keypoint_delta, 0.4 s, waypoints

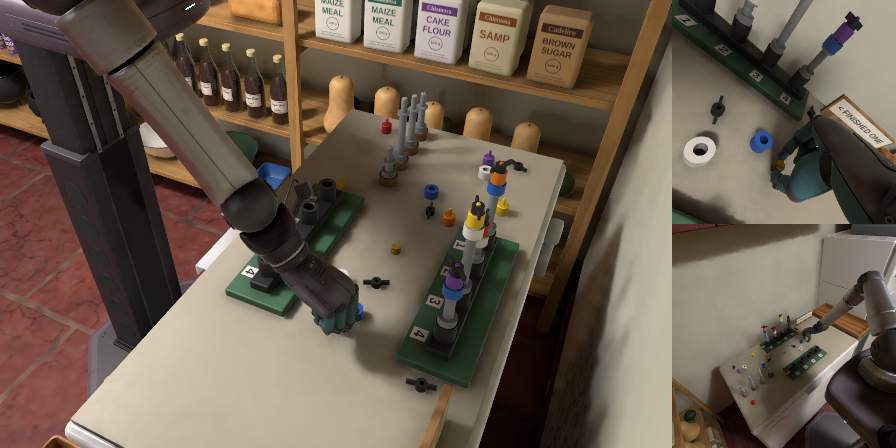R -5 709 581, 3 100 -1, 90 -3 -44, 7, tips 15 31 124, 16 62 126, 6 43 74, -10 40 66, -21 40 59. Base. Camera 739, 0 66 75, 100 0 0

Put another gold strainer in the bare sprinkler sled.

R500487501506499497494500503t500506498i501492498m500500498r500500499l500500500 B500500500
